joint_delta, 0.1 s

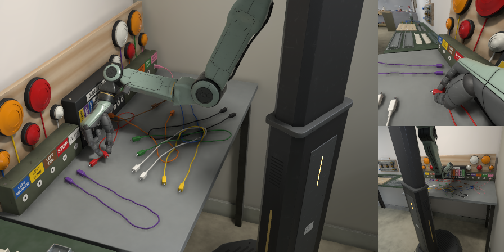R joints -28 16 79 46 -91 -41, 404 370 38, -49 8 -87, 15 99 0, 0, tips 20 43 148, 21 72 150, 8 54 77, -13 50 68. Torso joints 761. Base. Camera -670 940 880, 63 -56 -54, -67 -74 -1

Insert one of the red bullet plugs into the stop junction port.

R500500515501488511501t501507498i501494498m500500500r500500500 B500500500
